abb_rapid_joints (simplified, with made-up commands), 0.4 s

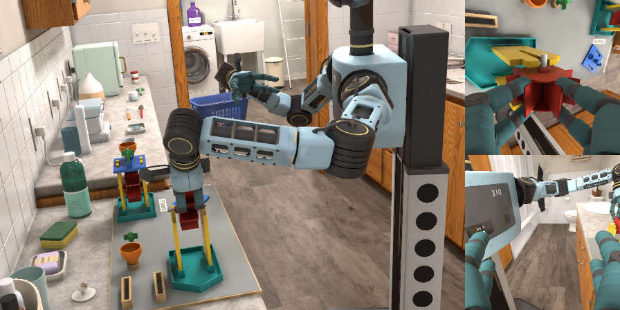R joints 31 36 -12 108 137 -95 40, 348 -106 307, -48 88 -7, 88 47 -7, 112, tips 19 -66 131, 19 66 131, -19 66 131, -19 -66 131. L joints 62 78 -49 79 -66 93 -70, 480 422 192, 15 -53 -84, 27 -79 55, 25, tips 19 21 130, 19 -20 130, -19 -21 130, -19 20 130. Torso joints 646. Camera 259 1440 644, 11 -94 -33, -99 -9 -8
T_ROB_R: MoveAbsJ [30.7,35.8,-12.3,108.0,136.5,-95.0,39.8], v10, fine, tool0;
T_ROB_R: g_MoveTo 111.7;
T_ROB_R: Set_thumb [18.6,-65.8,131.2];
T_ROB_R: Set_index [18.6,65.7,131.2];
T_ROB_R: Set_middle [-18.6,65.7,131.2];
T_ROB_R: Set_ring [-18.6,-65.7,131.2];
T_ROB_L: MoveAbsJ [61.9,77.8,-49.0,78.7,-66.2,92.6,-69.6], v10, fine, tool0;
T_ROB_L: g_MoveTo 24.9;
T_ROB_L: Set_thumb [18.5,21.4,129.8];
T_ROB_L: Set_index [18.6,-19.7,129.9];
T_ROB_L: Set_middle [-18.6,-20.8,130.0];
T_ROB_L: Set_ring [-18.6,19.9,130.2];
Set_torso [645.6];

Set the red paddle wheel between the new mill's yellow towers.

T_ROB_L: MoveAbsJ [55.5,78.5,-51.3,79.0,-64.9,85.4,-74.1], v150, fine, tool0;
T_ROB_L: g_MoveTo 9.6;
T_ROB_L: Set_thumb [18.5,11.3,126.8];
T_ROB_L: Set_index [18.6,-1.7,122.9];
T_ROB_L: Set_middle [-18.6,-2.8,123.0];
T_ROB_L: Set_ring [-18.6,1.9,123.2];
